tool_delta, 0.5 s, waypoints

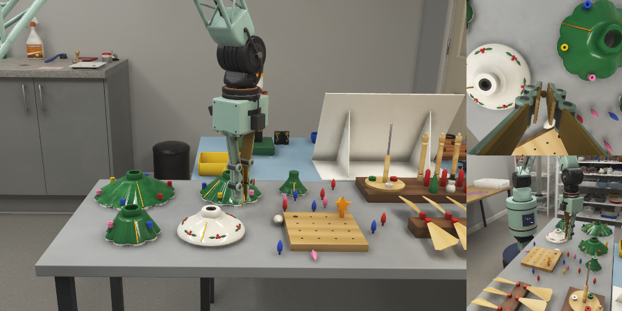R 22 443 1101, 1 100 0, 62 -1 79, 11. Base. Camera 513, 0 30 95, 100 -1 0

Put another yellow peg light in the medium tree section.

R548510473501500426489 B500500500
